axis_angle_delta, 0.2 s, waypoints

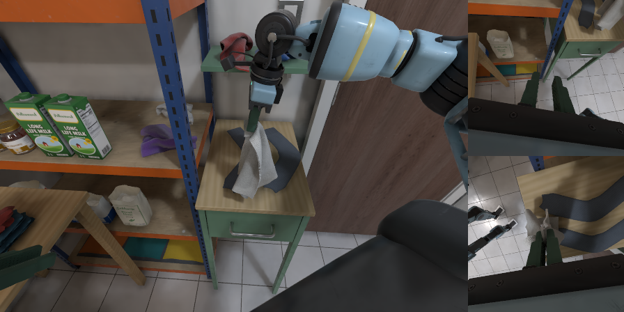R 525 -267 1113, 10 14 -98, 87 -50 2, 5. L 401 180 1067, 51 -53 -68, -72 -69 -1, 22. Base. Head -26 41. Camera 147 -37 1397, 68 -33 -66, -43 -90 0

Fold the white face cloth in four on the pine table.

right position: -0.6 0.3 3.9; rotation: -0.28 0.06 0.96 7.2; gripper: 0.0
left position: 0.0 0.0 0.0
base: 0.0 0.0 0.0
